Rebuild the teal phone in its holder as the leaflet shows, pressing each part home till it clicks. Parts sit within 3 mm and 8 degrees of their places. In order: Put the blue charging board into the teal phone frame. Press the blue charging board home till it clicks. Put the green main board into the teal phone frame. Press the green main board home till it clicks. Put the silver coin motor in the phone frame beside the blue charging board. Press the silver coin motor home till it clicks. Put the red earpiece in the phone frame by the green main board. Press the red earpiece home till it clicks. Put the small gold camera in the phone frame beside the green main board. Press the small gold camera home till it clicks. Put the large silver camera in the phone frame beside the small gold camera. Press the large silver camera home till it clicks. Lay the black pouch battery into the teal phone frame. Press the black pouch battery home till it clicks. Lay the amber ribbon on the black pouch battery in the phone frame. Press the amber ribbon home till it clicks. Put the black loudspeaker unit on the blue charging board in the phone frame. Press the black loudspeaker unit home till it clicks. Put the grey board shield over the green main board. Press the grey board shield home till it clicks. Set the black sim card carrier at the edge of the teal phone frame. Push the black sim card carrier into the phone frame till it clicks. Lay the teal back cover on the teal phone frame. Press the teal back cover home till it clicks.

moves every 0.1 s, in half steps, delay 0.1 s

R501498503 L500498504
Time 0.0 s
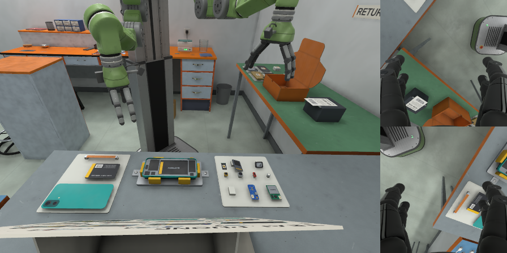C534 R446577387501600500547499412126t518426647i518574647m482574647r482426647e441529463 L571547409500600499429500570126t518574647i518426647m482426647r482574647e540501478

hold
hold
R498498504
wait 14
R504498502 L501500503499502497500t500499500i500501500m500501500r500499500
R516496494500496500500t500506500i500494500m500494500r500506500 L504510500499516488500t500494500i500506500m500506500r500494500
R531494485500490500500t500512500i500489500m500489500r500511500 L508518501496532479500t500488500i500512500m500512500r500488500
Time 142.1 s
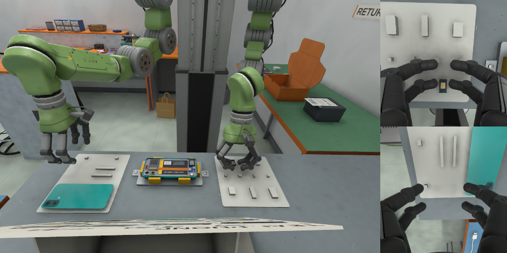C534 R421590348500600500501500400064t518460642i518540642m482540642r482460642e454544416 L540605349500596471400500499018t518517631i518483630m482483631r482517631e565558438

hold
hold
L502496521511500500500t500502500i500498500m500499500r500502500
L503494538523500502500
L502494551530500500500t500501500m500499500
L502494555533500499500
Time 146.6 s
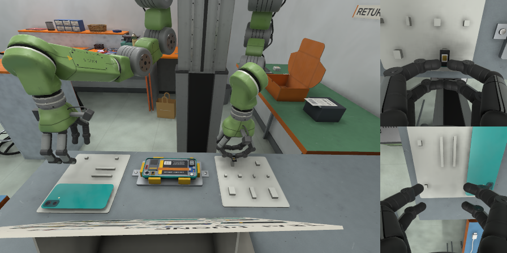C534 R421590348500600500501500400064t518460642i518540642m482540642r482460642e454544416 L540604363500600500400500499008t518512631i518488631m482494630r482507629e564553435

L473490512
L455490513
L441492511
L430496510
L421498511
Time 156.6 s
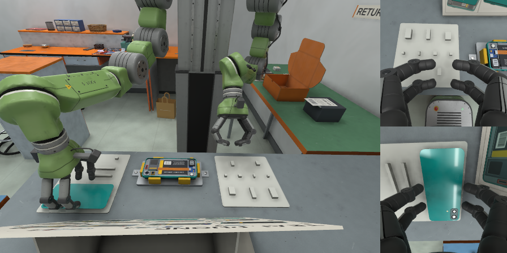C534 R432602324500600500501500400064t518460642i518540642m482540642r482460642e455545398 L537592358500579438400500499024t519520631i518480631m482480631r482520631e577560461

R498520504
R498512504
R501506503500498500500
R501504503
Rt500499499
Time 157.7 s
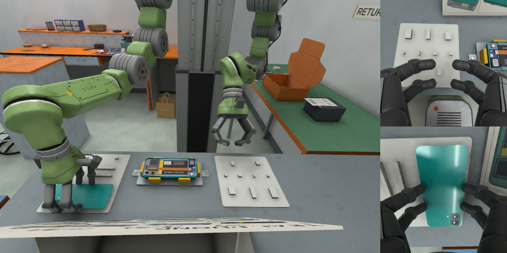C534 R432606324500600500501500400057t518464640i518536640m482536640r482462640e454546398 L537592359500579438400500499024t519520631i518480631m482480631r482520631e577560461

R501494503
R501486503i500493498m500493498
R501478503
R501474503
R499474502
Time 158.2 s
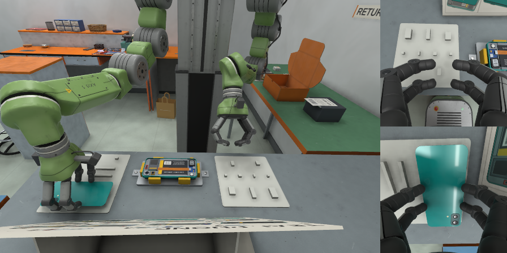C534 R432602324500600500502500400057t518463640i518536640m482537640r482462640e454545398 L537592358500579438400500499024t519520631i518480631m482480631r482520631e577560461

R501480503
R502490501
hold
hold
hold
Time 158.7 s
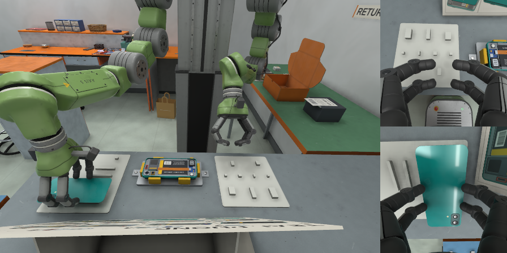C534 R432600324500600500502500400057t518463640i518536640m482537640r482462640e454544397 L537592358500579438400500499024t519520631i518480631m482480631r482520631e577560461

R514486508
R531474514
R552478521
R571488527
R586494534
R593498537
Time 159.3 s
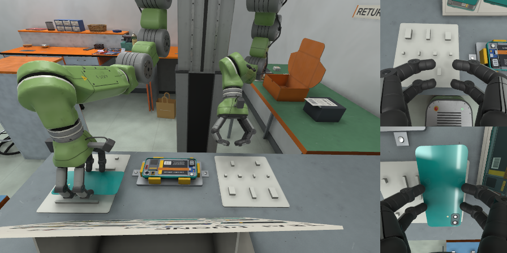C534 R442596328500600500502500400057t518463640i518536640m482537640r482462640e459546402 L537592358500579438400500499024t519520631i518480631m482480631r482520631e577560461

R597500538
R599500537
R598498537e532504532 Le500502500
R595500538503502499500
R589502535
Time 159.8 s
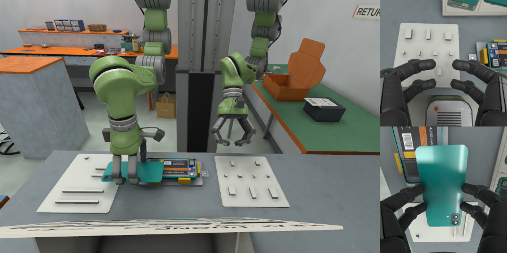C534 R468596338500600500502500400057t518463640i518536640m482537640r482462640e469550413 L537592358500579438400500499024t519520631i518480631m482480631r482520631e577560461

R582504532 L499500502
R566508525
R548514519
R529512513
R514508508
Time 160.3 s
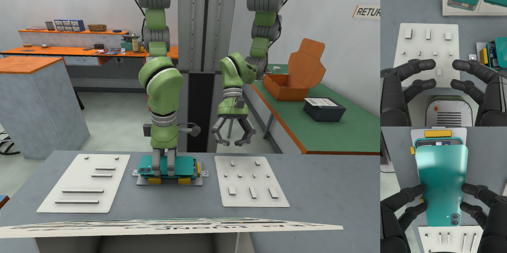C534 R489598345500600501500501400057t518463640i518536640m482537640r482462640e475553419 L537592358500579438400500499024t519520631i518480631m482480631r482520631e577560461

R505504504
hold
hold
hold
R500500500
R500504500
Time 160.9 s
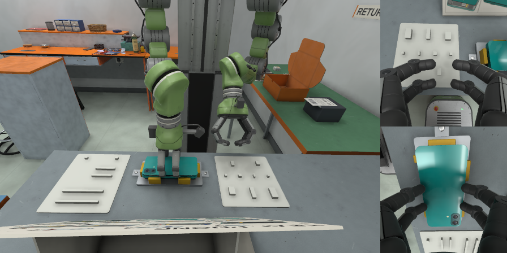C534 R490599346500600501501501400057t518463640i518536640m482537640r482462640e475554419 L537592358500579438400500499024t519520631i518480631m482480631r482520631e577560461

hold
R499502502t500504499i500495499m500495499r500507499
R499498502t500501500i500498500m500498500r500502500
R499496502t500499501i500500501m500500501r500499501
R499494502t500498502i500502502m500502502r500498502
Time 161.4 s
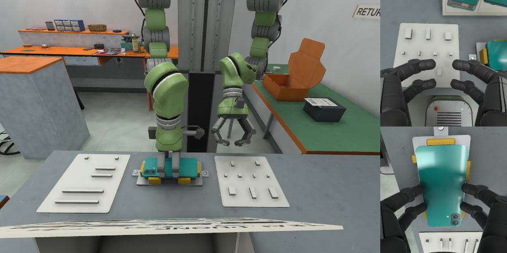C534 R490600346500600501501501400057t518463640i518537640m482537640r482462640e475554419 L537592358500579438400500499024t519520631i518480631m482480631r482520631e577560461

R501494503t500498503i500503503m500503503r500497503
R501494503t500498504i500503505m500503505r500497505
R500494500t500495505i500507506m500507506r500495505
Rt500494504i500506504m500506504r500496503
R499496502t500495502i500504501m500504501
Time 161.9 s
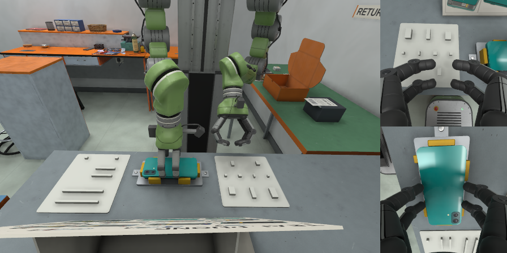C534 R490599346500600501501501400066t518459645i518541646m482541646r482457646e475554419 L537592358500579438400500499024t519520631i518480631m482480631r482520631e577560461

Rt500498500r500499500
R499494502
R499490502i500501500m500501500
R501488503
hold
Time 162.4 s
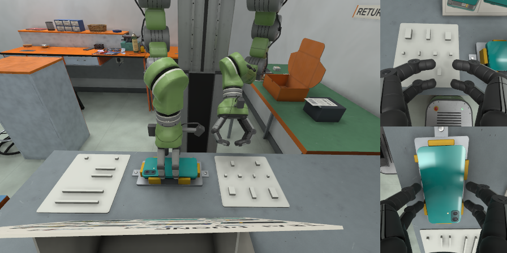C534 R490598346500600501501501400075t518455647i518545647m482545647r482455647e475553419 L537592358500579438400500499024t519520631i518480631m482480631r482520631e577560461

hold
hold
R497498501
R497498503497498501500t500503498i500498499m500498499r500503498
Rt500507492i500492491m500492491r500508491
Rt500511488i500488486m500488486r500513485
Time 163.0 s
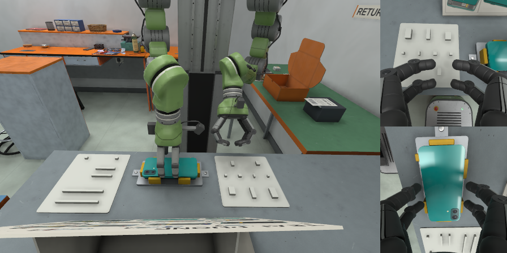C534 R490597346500600500501500400071t518457645i518544646m482544646r482457645e475553419 L537592358500579438400500499024t519520631i518480631m482480631r482520631e577560461

Rt500511487i500490488m500490488r500509489
R499500502t500507498i500498502m500498502r500502502
Rt500496504i500500498m500500498r500500498
Rt500497501i500498496m500498496r500502496
Rt500499495r500502494
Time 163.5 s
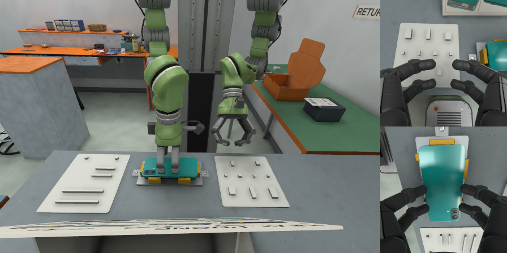C534 R490597346500600500501500400052t518466638i518533635m482533635r482468635e475553420 L537592358500579438400500499024t519520631i518480631m482480631r482520631e577560461

Rt500504494i500501500m500501500r500499500
Rt500503498i500497499m500497499r500503499
Rt500500499i500499498m500499498r500500499
Rt500499501i500499499m500499499r500501499
R499500502t500504497i500495498m500495498r500505498
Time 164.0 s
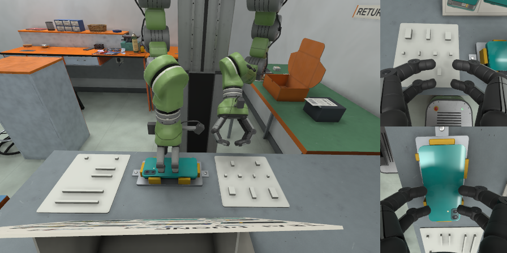C534 R490597346500600500501500400046t518468632i518530631m482530631r482470631e475553420 L537592358500579438400500499024t519520631i518480631m482480631r482520631e577560461

R499508502t500502498i500501500m500501500r500499500
R501518503
R501520503
R499520502r500499500
R499516502
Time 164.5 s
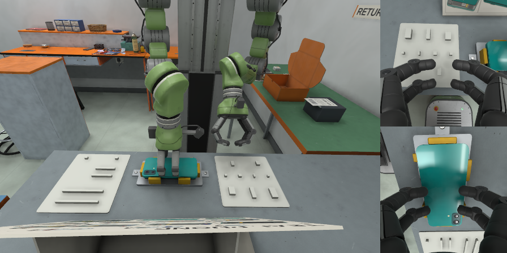C534 R490601346500600500501500400045t518470630i518531631m482531631r482469631e475555420 L537592358500579438400500499024t519520631i518480631m482480631r482520631e577560461

R499512502
R500510500
R499514502
R499520502
R498526504
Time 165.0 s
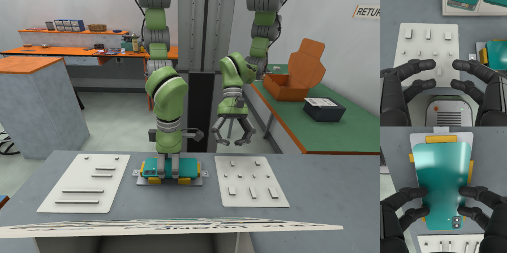C534 R490603346500600499501499400045t518469630i518530630m482530630r482468629e475556420 L537592359500579438400500499024t519520631i518480631m482480631r482520631e577560461

R498532504t500500501r500501502
R498538504t500500502m500501502
R498540504i500502502r500501503
Rt500500503i500502503r500502504
Rm500502503
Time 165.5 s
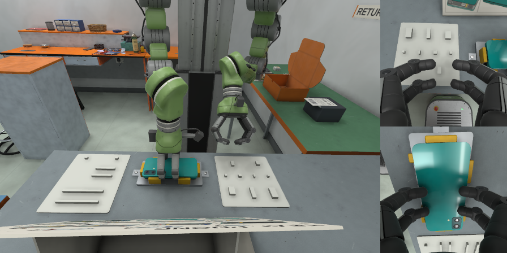C534 R490603346500600498501498400045t518469629i518530629m482530629r482468628e475556420 L537591360500579438400500499024t519520631i518480631m482480631r482520631e577560461

Rt500500504r500502505
Ri500502504
Rm500502504r500502505
R499538502t500500504
R498524504i500503504r500502505
R498508504m500503503
R499496502r500501504
R499486502t501496503i500505503m500505503r500497504
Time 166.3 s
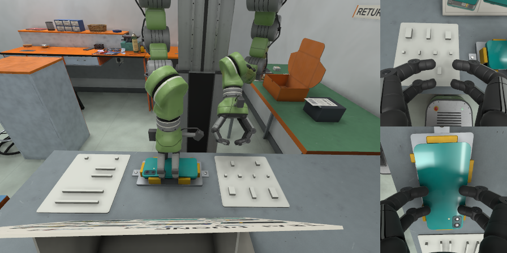C534 R490602346500600499501499400044t518470632i518531632m482531632r482470632e475556420 L537592359500579438400500499024t519520631i518480631m482480631r482520631e577560461

R491474509t500493506i500512510m500509509r500490511
R481460518t500489511i500511512m500510512r500487512
R476448524t500492509i500506509r500491508
R473438527m500502504
R469434526
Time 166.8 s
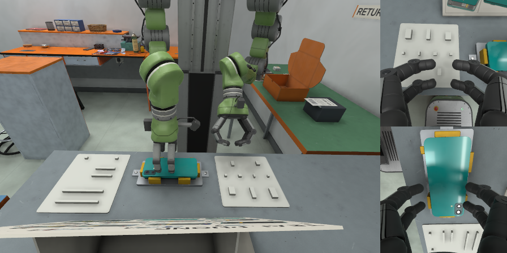C534 R486592350500600499502499400069t519459644i518544645m482544645r482456646e474551424 L537591359500579438400500499024t519520631i518480631m482480631r482520631e577560461

R469436526i500499500r500501500
R469452526502502501500t500498500
R472470525
R479486519
R485496513
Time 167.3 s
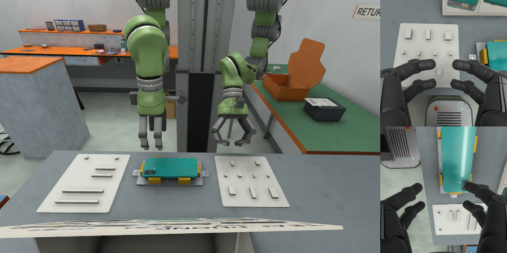C534 R478580356500600499501499400070t519457645i518543645m482543645r482457646e472544428 L537592358500579438400500499024t519520631i518480631m482480631r482520631e577560461

R494500508
hold
hold
hold
hold
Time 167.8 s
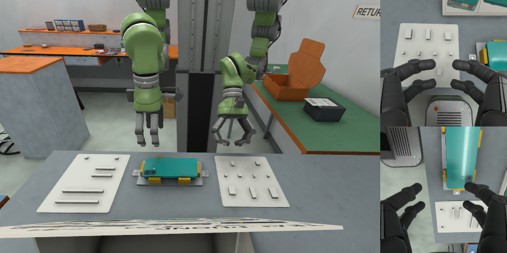C534 R476580357500600500501500400070t519457645i518543645m482543645r482457646e471543430 L537592358500579438400500499024t519520631i518480631m482480631r482520631e577560461

hold
hold
hold
hold
hold
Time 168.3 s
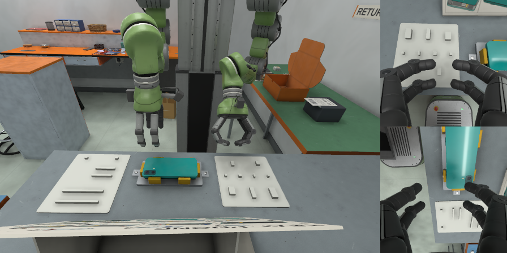C534 R476580357500600500501500400070t519457645i518543645m482543645r482457646e471543430 L537592358500579438400500499024t519520631i518480631m482480631r482520631e577560461

hold
R499498502
done
